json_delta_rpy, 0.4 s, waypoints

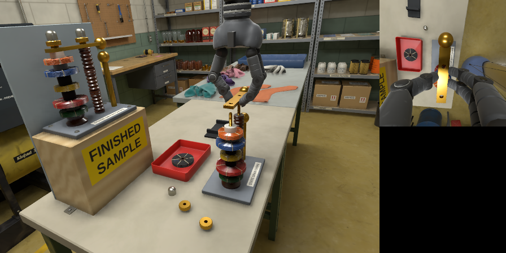R 502 -540 1128, 0 0 -100, -93 37 0, 18, tips 0 -20 175, 15 20 178, -15 20 177. Base. Camera 560 31 1306, 11 -91 -41, -99 -8 -8

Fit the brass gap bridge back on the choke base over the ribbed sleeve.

{"arm": {"position": {"x": 1.2, "y": 0.0, "z": -11.2}, "rotation": {"roll": -0.4, "pitch": 0.0, "yaw": 0.5}, "grip": 0.02, "thumb": {"thumb_x": 0.0, "thumb_y": 24.6, "thumb_z": -12.2}, "index": {"index_x": 0.0, "index_y": -21.3, "index_z": -8.6}, "middle": {"middle_x": 0.0, "middle_y": -21.2, "middle_z": -8.6}}, "base": {"forward": 0.0, "left": 0.1, "turn_left": 0.0}}
